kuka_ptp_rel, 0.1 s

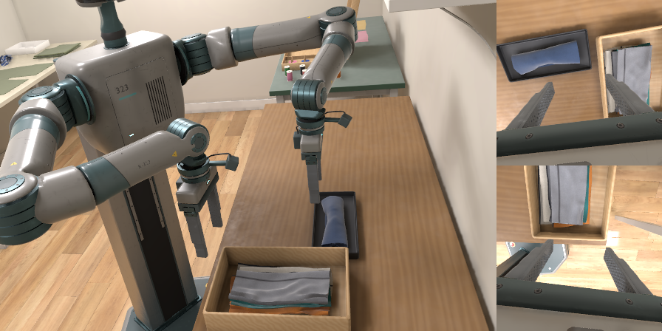R joints 89 35 -91 123 88 -89 58, 491 -120 227, 0 0 -100, 50 -87 0, 97. L joints 98 41 -105 114 91 -78 107, 551 196 214, 1 0 -100, 58 -82 1, 97. Torso joints 783. Base. Camera 1221 -589 895, -66 56 -50, 70 71 -13

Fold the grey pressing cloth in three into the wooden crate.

R: PTP_REL {A1 0.32, A2 0.71, A3 0.27, A4 0.40, A5 0.48, A6 -0.19, A7 0.26}
R: GRIP(100.7)
L: PTP_REL {A1 0.77, A2 2.81, A3 -0.62, A4 2.19, A5 -0.10, A6 -0.04, A7 -0.68}
L: GRIP(100.3)
